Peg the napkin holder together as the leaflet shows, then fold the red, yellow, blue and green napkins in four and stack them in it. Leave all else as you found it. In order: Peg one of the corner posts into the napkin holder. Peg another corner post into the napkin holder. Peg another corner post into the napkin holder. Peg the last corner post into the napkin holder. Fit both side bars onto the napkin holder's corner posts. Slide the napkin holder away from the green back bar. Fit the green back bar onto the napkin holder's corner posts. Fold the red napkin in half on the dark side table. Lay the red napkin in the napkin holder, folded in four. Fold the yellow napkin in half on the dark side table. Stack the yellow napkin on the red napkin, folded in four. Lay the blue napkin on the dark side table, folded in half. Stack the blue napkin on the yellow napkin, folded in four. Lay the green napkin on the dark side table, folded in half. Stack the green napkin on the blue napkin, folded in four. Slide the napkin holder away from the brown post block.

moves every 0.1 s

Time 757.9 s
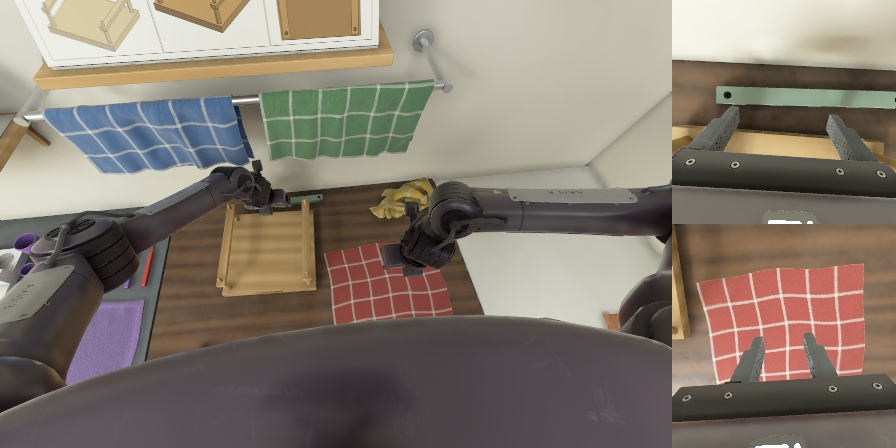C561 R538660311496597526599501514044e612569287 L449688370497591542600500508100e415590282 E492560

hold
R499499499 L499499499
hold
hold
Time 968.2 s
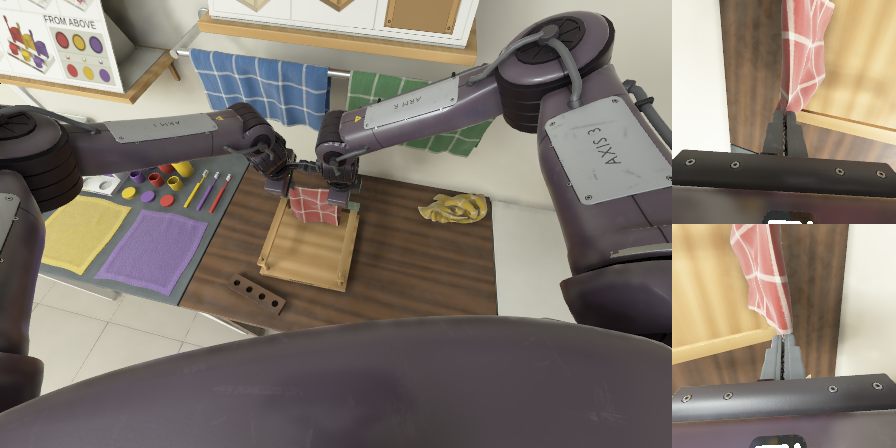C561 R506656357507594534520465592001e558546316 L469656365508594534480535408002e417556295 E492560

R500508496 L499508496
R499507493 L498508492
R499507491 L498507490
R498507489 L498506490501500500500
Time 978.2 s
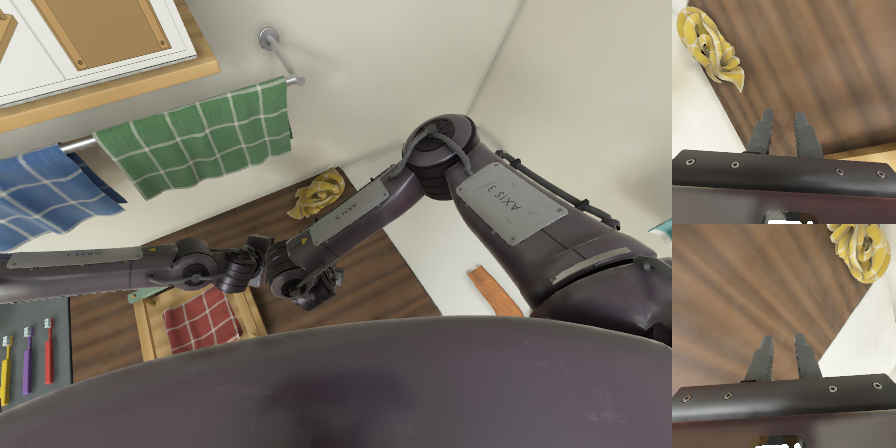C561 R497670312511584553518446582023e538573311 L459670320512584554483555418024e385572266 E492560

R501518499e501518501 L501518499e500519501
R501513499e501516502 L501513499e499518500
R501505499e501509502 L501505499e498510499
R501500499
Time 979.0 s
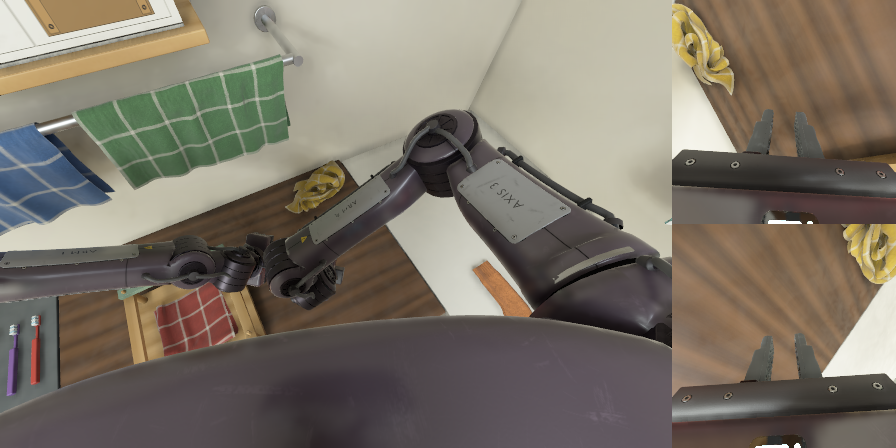C561 R496668313511584553518446582023e538570312 L459668320512584554483555418024e384570266 E492560

R514496503495496500503e516477509
R523493506492495500500e534474512
R529491507490493500500e547474510
R530490507489492501500e553474505
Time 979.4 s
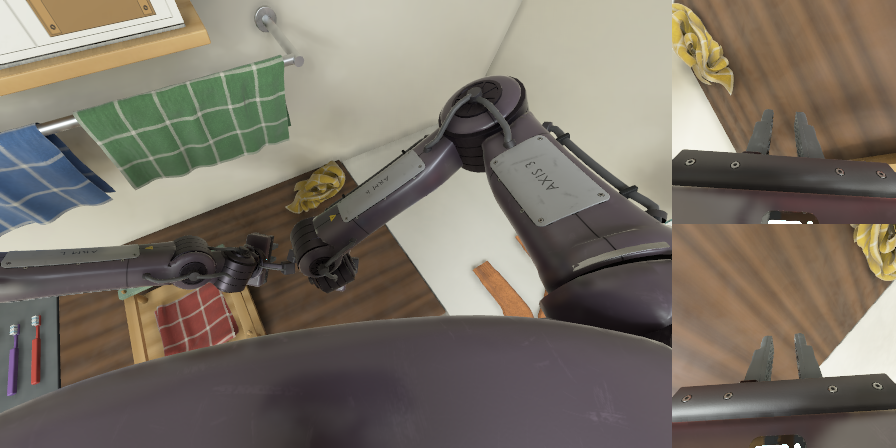C561 R505665315508589545511455589023e551560316 L460668320512584554483555418024e384570266 E492560

R530490507489492501504
R530490507489493501500
R530490507489493500500e553484491
R530490507489492500500e550486487 Le501501501
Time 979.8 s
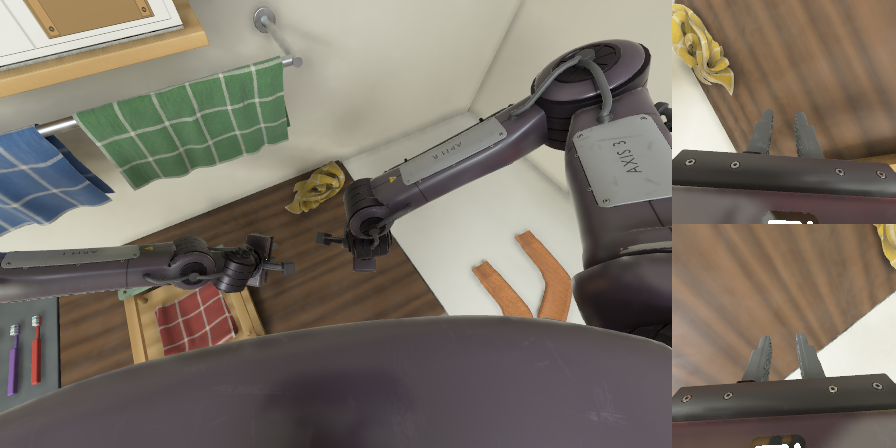C561 R518662319503595530501470595027e574551314 L459669320512584554482555418024e384571266 E492560

R530490507489492501500e548490483
R530489506489492501503e544493481
R529488507489492500500e535494482
R523492505492494500500e525501486
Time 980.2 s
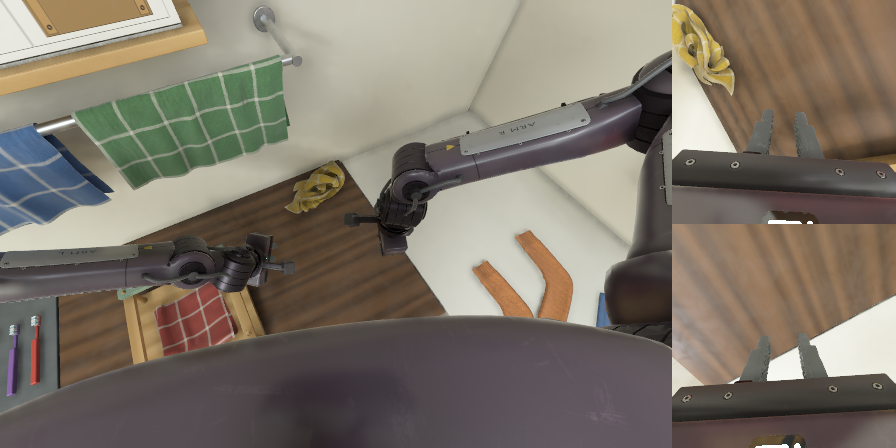C561 R531656322499599513489487598030e593546306 L459668320512584554482555418024e383570266 E492560

R514495503495497500500e515504491
R507498501
R502500499499499500500
hold
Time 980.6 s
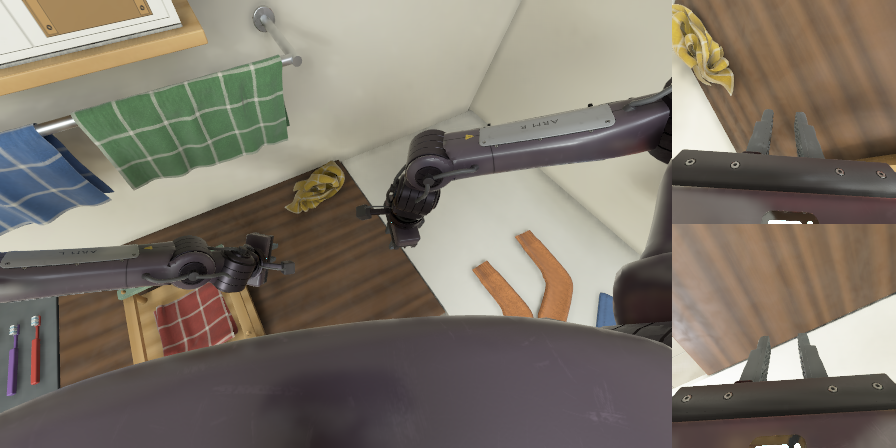C561 R535655323498600508485492599030e598547303 L459668320512584554482555418024e384570266 E492560

hold
R500499499
L501499500
L505497504501499499500
L511495508503498498500
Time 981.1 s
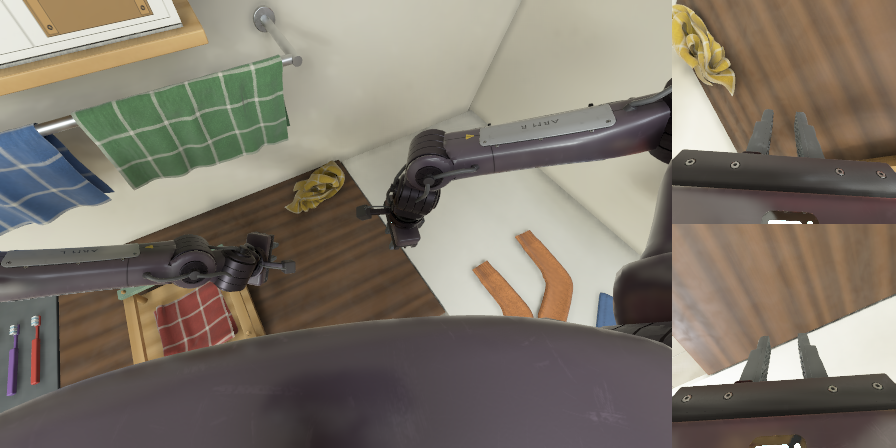C561 R535655323498600508485492599030e598547303 L460667321512583554483555418024e384570267 E492560

L517492512504497497500e508511505
L522489516504496496500e509515505
L527486519505495495500e512518506
L531482521506493493500e515520507
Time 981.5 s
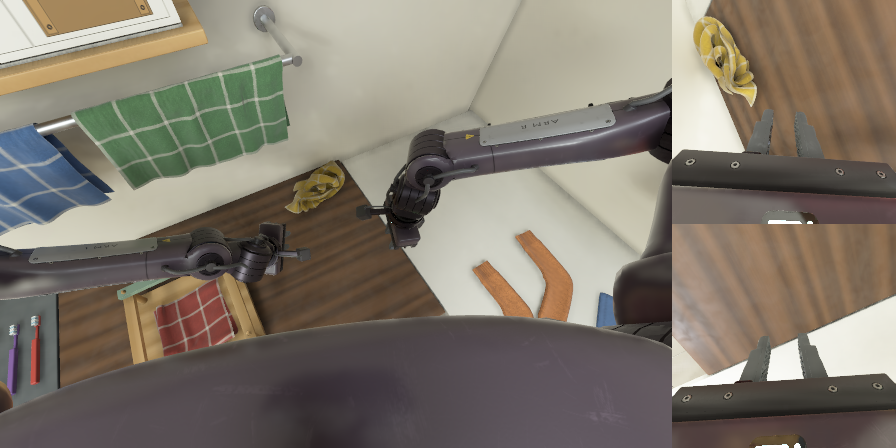C561 R535655323498600508485492599030e598547303 L469663329513579560492561422024e388576269 E492560

L534479523506491491500e518522507
L534476525506489490500e521525506
L534474525505487489500e523528504
L531473524504484487500e525530501
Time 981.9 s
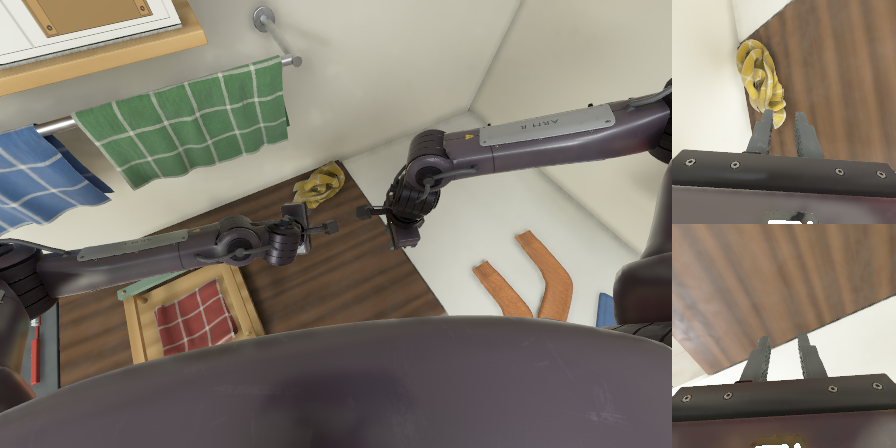C561 R535655323498600508485492599030e598547303 L484653340513572569514567427024e397587271 E492560

L526472523502482485500e527531498
L519474522500480485500e529531496
L511478520498477485500e531531493
L503483517496475484500e532530489
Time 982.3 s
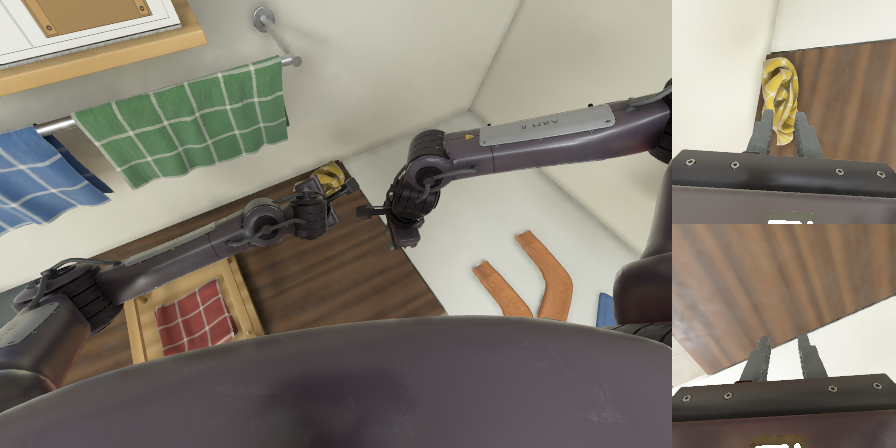C561 R535655323498600508485492599030e598547303 L493642350507569572550560437024e409601269 E492560

L495490513494474484500e532529486
L487499508491474485500
L481508503488474485500
L477515497487474486500
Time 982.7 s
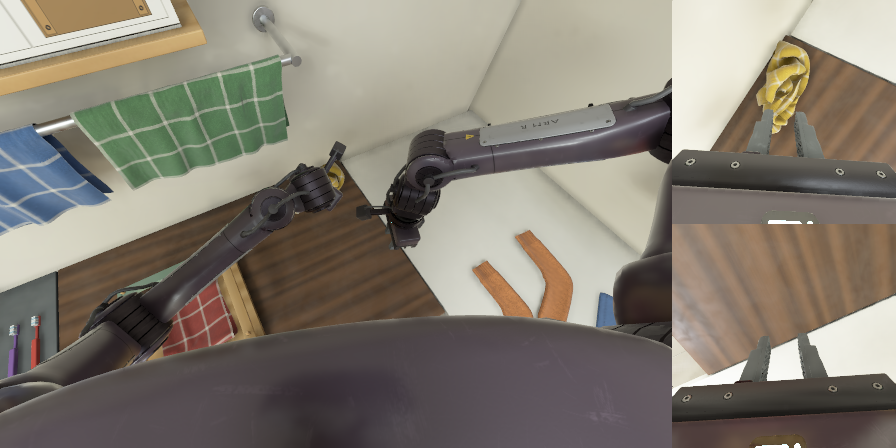C561 R534655323498600508485492599030e597547303 L489641354499577564580539454024e423614261 E492560

L475522490485474488500
L475527484484475489500
L477530479484477490500
L479530476484480491500
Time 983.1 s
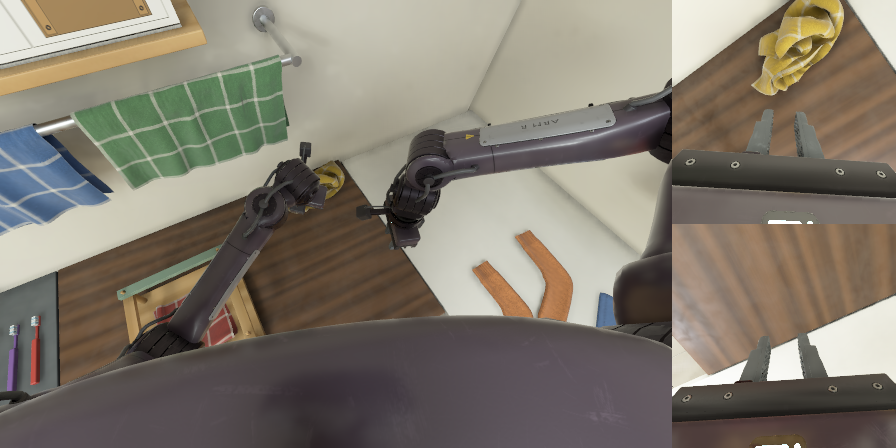C561 R534655323498600508485492599030e597547303 L478653348493592539598513487024e435621251 E492560

L483529474484483492500
L486527474486485494500
L489522476488487495500
L491517480491490496500
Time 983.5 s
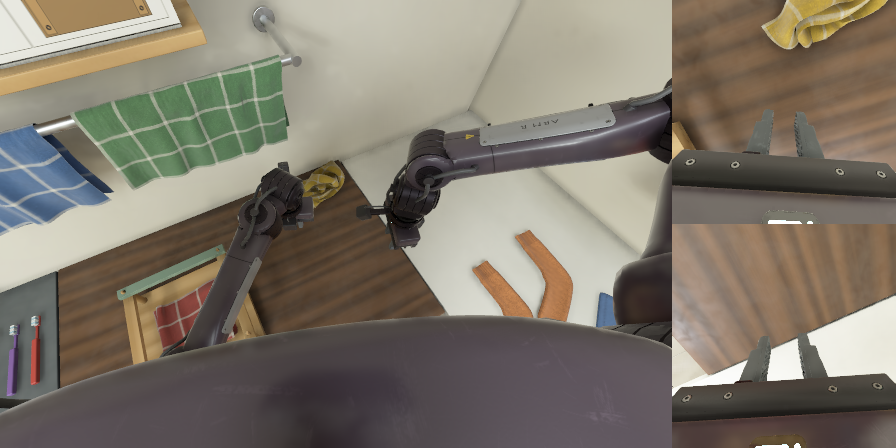C561 R534655323498600508485492599030e597547303 L471665338497599517600501509024e444623243 E492560

L495511485494494498500
L497506491496497499500
hold
hold
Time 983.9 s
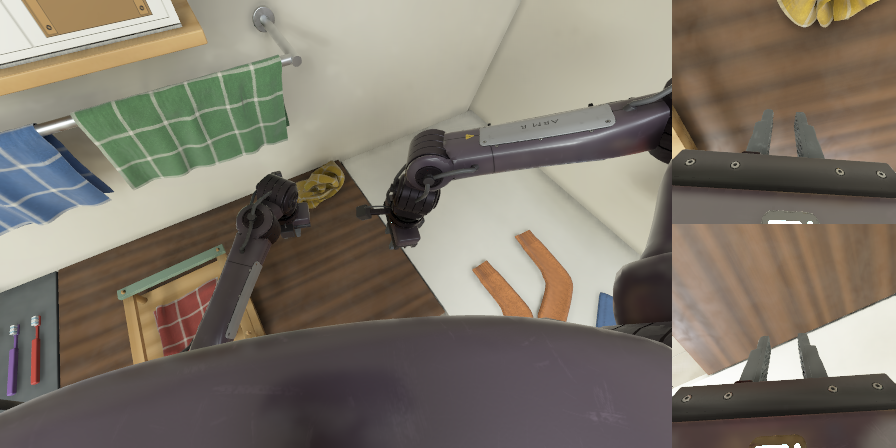C561 R534655323498600508485492599030e597547303 L470669334499599510599500515024e446624241 E492560

L499499500
L498500505
L497502511500500500503
L497503519
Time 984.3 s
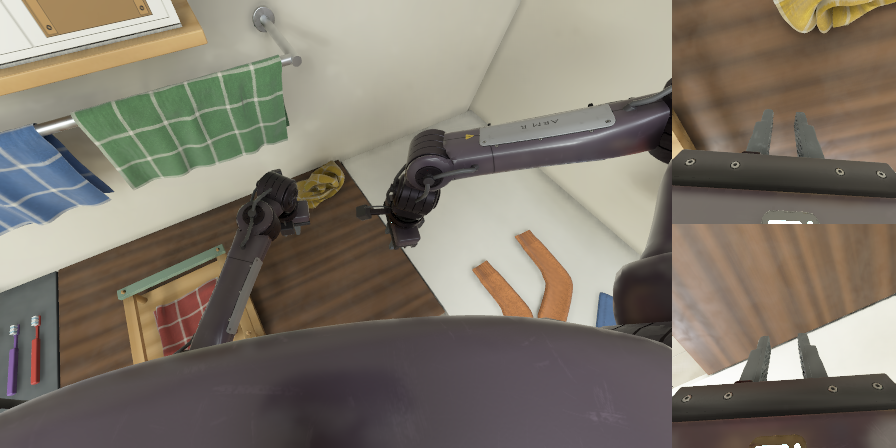C561 R534655323498600508485492599030e597547304 L470669336499600510599500515024e446623244 E492560

L496504524
L495504526
L495504526501500500504
L495503526
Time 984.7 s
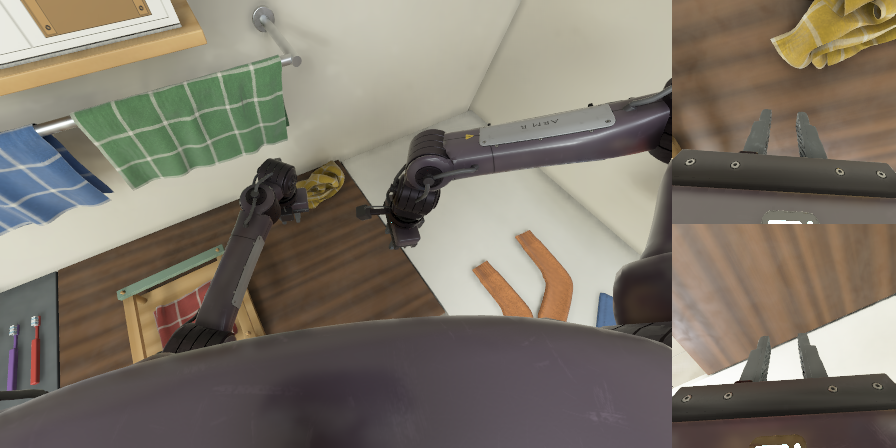C561 R534655323498600508485492599030e597547303 L468672348499600510599500515028e447620254 E492560

L494503526
L495504526
L496504526
L496505523
